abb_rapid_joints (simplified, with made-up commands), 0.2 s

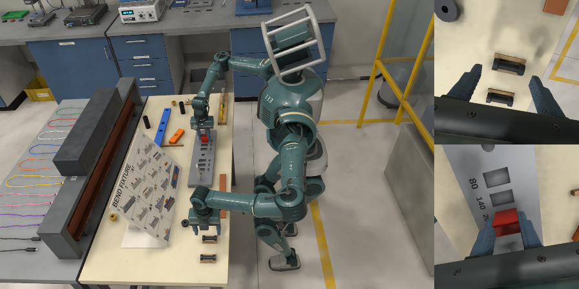R joints 89 30 -102 103 -94 79 -16, 430 -92 53, 0 0 -100, 100 0 0, 34. L joints 116 86 -129 106 -92 77 -70, 369 458 57, 0 0 -100, -100 0 0, 74. Torso joints 405. Base. Camera 204 1107 1099, 10 -73 -67, -99 -6 -9
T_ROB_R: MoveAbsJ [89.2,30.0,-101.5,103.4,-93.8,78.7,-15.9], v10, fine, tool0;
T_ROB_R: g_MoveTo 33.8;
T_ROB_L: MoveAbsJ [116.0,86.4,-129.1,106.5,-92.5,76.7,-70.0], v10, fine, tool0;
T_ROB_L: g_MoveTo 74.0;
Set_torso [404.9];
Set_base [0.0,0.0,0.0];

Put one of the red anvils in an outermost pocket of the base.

T_ROB_R: MoveAbsJ [89.1,30.0,-101.6,103.4,-93.9,78.6,-16.0], v10, fine, tool0;
T_ROB_R: g_MoveTo 0.4;
Set_base [-0.2,0.2,0.0];
